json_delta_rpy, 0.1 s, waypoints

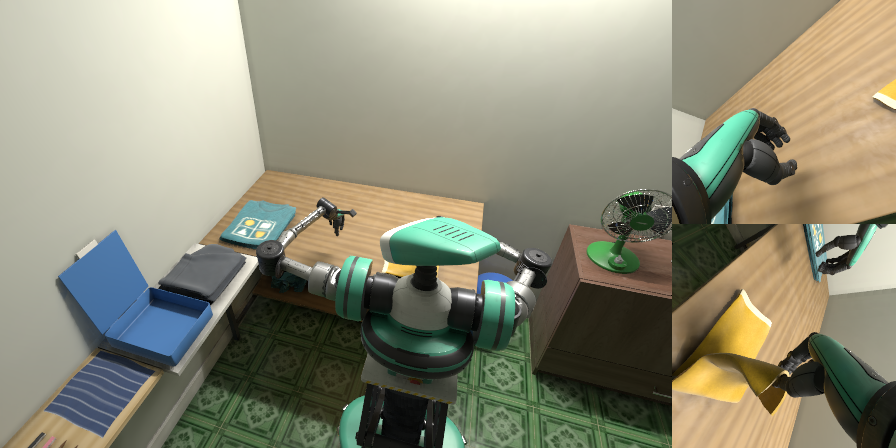R 527 34 158, 53 -25 -81, 22 96 -15, 2, tips 17 36 126, 21 52 126, 6 52 127, -12 47 122, -28 49 109. L 531 398 149, 0 0 -100, -100 -1 0, 28, tips 15 -25 124, 21 -68 125, 4 -68 125, -12 -69 122, -28 -71 109. Base. Camera -763 -4 1238, 75 24 -61, 28 -96 -3

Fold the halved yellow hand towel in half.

{"right": {"position": {"x": -0.1, "y": 21.1, "z": -25.1}, "rotation": {"roll": -7.1, "pitch": 0.1, "yaw": 0.5}, "grip": 0.00, "thumb": {"thumb_x": 2.7, "thumb_y": 41.8, "thumb_z": -21.4}, "index": {"index_x": -2.5, "index_y": -23.1, "index_z": -10.5}, "middle": {"middle_x": -1.0, "middle_y": -13.9, "middle_z": -7.7}, "ring": {"ring_x": 0.0, "ring_y": -0.1, "ring_z": 0.0}, "little": {"little_x": 0.1, "little_y": 0.8, "little_z": 0.0}}, "left": {"position": {"x": -0.1, "y": -0.9, "z": 0.2}, "rotation": {"roll": 0.3, "pitch": -0.3, "yaw": 0.0}, "thumb": {"thumb_x": 0.0, "thumb_y": -0.1, "thumb_z": 0.0}, "index": {"index_x": 0.0, "index_y": 0.0, "index_z": -0.1}, "ring": {"ring_x": 0.1, "ring_y": 0.6, "ring_z": 0.1}}, "base": {"forward": 0.2, "left": 0.0, "turn_left": 0.0}}
